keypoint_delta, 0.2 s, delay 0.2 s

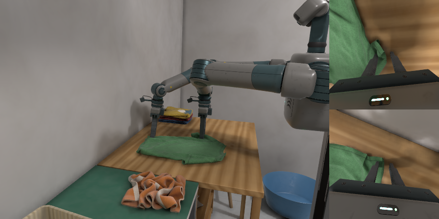R -59 479 1328, -12 99 -3, 8 4 100, 38. L 221 480 1330, -2 100 -7, 26 7 96, 46. Base. Camera 1254, 0 24 97, 100 -1 0

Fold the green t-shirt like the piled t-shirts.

R499503497501501511500500489 L498502496496500482506502517 B500500500
